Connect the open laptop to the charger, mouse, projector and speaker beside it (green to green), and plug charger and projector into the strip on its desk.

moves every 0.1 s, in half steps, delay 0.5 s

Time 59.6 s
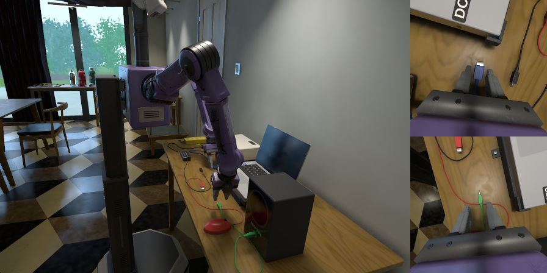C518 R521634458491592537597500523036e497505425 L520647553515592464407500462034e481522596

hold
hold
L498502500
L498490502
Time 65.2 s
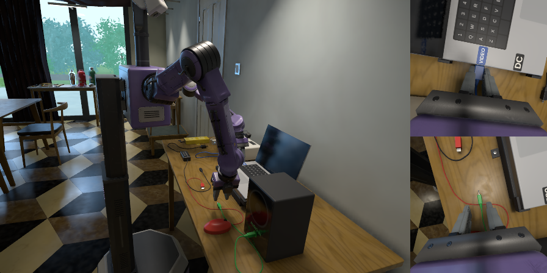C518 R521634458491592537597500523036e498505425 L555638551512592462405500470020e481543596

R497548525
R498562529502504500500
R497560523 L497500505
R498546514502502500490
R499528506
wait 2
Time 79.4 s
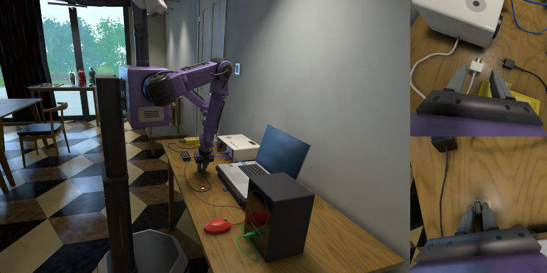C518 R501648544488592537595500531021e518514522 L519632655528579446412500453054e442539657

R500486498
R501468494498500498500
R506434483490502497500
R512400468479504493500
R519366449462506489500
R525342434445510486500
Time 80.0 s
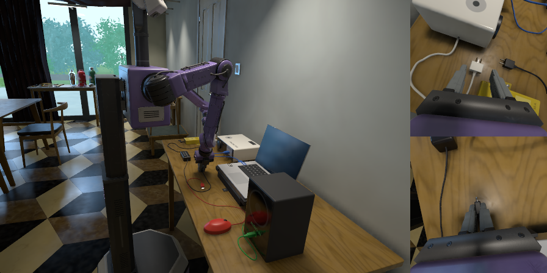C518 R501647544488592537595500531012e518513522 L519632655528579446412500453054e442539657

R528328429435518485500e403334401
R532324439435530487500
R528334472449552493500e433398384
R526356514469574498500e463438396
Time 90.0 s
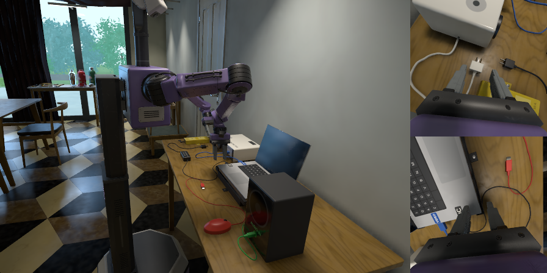C518 R524624529504599484402501479039e532526467 L519632655528579446412500453054e442539657

R497500496502500500503e471588468
R471506470508502501500e457572437
R438516434516506502500
R410528406521508503500
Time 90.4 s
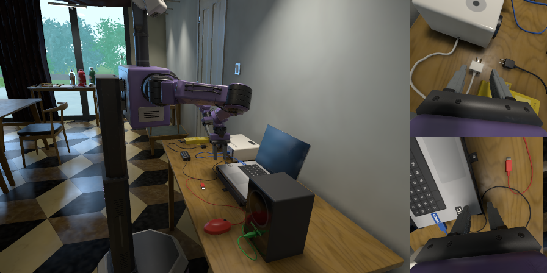C518 R524624529504599484402501479039e530541459 L519632655528579446412500453054e442538657

R392536394523510505500
R398542406521508505500
R415546425517506506500
R443544454
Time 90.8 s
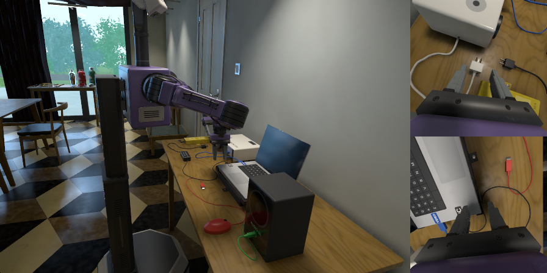C518 R523624528504599485402501479042e527551455 L519632655528579446412500453054e442539657

R466538475
R484528488
hold
R498508498
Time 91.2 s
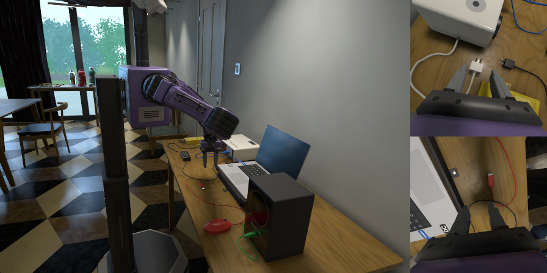C518 R509629514502600496401501483042e515552436 L519632655528579446412500453054e442539657

hold
hold
hold
R503514492
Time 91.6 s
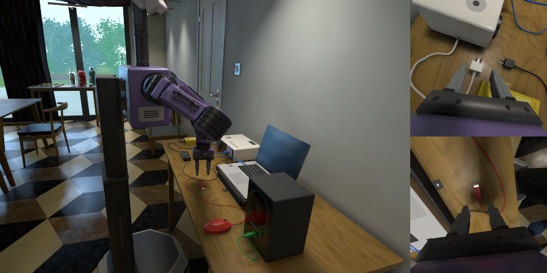C518 R502636508500600500401500485042e509551429 L519632655528579446412500453054e442539657

R504530483
R504552473
R504564471
R503562475
R502548486502500500488
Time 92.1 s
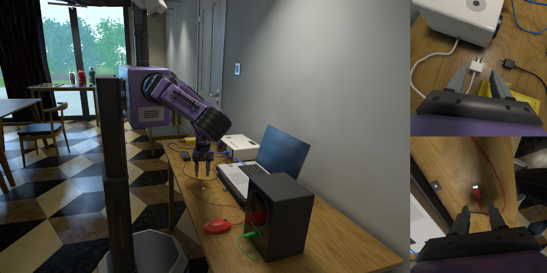C518 R502637508500600500401500485042e509551429 L519632655528579446412500453054e442538657

R501530492
hold
R500506498500500500500
R500502500500500500495
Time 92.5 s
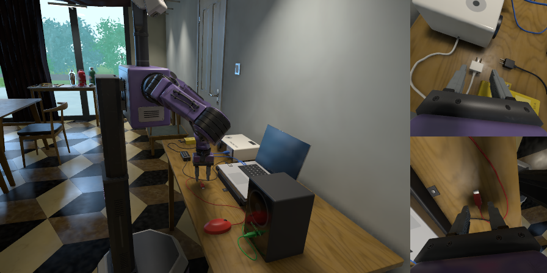C518 R503643505500600500401500485042e508552429 L519632655528579446412500453054e442539657

R500502500
R500502500500500500475
hold
hold
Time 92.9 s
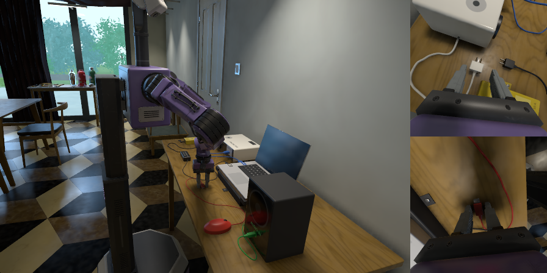C518 R503649503500600501401500485030e508553429 L519632655528579446412500453054e442538657

hold
R500500500
R500488502500494500500
R502472502500486500500
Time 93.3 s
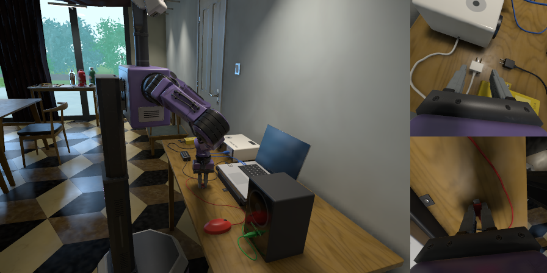C518 R503649503500600501401500485016e508553429 L519632655528579446412500453054e442538657

R512450498500468500500
R529432488500448500500
R554428470500424500500
R576430451500406500500
R590440435500394500500
R594446424500388500500
R593454416500384500500
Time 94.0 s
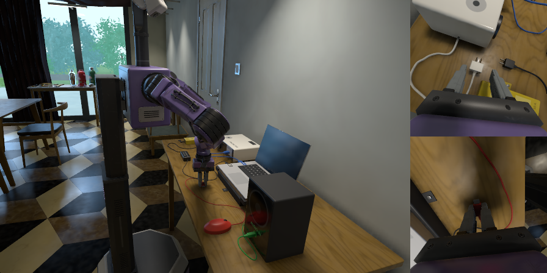C518 R504645503500600501403500476016e507550427 L519632655528579446412500453054e442539657

R589458413500382498500
R584462409500380498500
R580464408500380498500
R577468404500380500500e459470482 Le500500502
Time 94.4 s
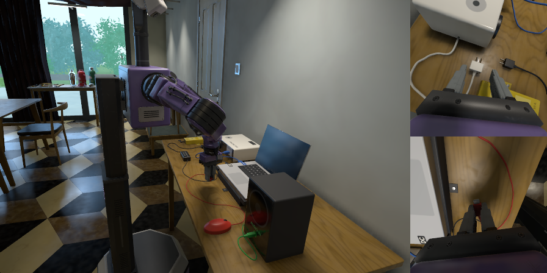C518 R515634496500600501424500434016e501541421 L519632655528579446412500453054e442539657

R573472405500382500500e468472486
R571478405500382500500
R572484407500380500500
R572494411500380500500
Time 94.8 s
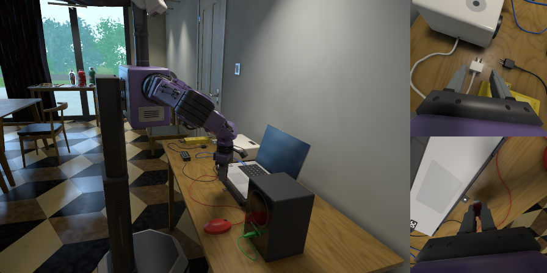C518 R528628483500600500476500403016e492535415 L519632655528579446412500453054e442539657

R573506417500380500500
R575520429500380498500
R575534443500380498500
R573548459500382498500
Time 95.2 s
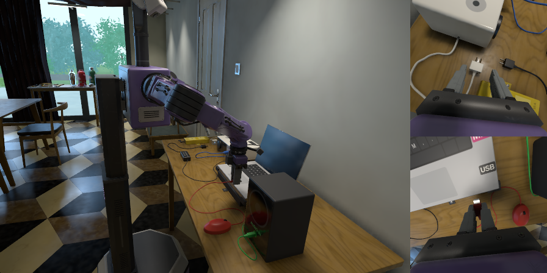C518 R538624470499600500529501404016e488532414 L519632655528579446412500453054e442538657

R565558473500384500500
R551564489500394498500
R535560501500406498500
R518548510500428498500
